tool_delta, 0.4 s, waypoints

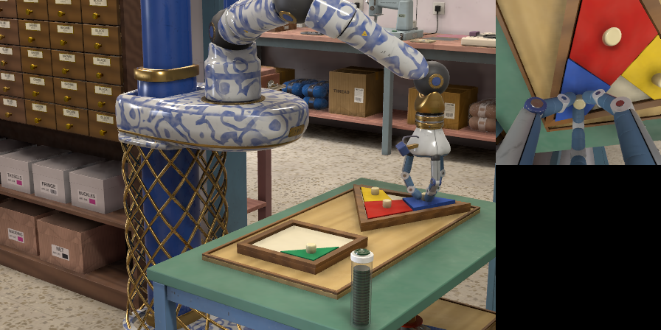R 380 528 1716, 0 100 -1, -20 1 98, 12, tips 0 -13 146, 13 8 146, -13 7 146. Base. Camera 578, 0 26 97, 100 1 0

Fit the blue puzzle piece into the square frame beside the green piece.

R514491467500500514488t500513494i484491491m517490490 B500500500
